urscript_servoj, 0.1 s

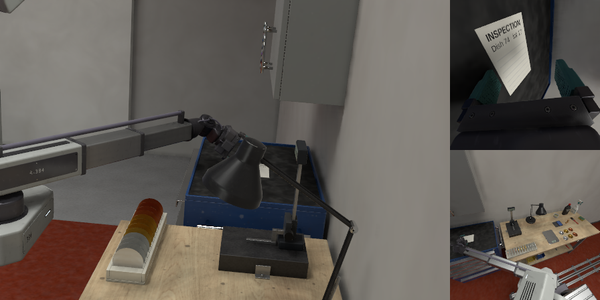R joints -51 216 216 -52 -59 158, 724 646 117, 85 -2 -53, 53 -1 85, 93. Torso joints 644. Base. Camera 651 -1435 794, 0 95 -30, 100 3 8
servoj([-0.8980, 0.216, 0.216, -0.9062, -1.0375, 2.7569])
rq_move(1)
set_torso([0.644])
set_base([0.000, 0.000, 0.0000])

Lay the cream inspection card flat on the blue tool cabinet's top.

servoj([-0.9230, 0.200, 0.200, -0.9735, -1.0165, 2.7941])
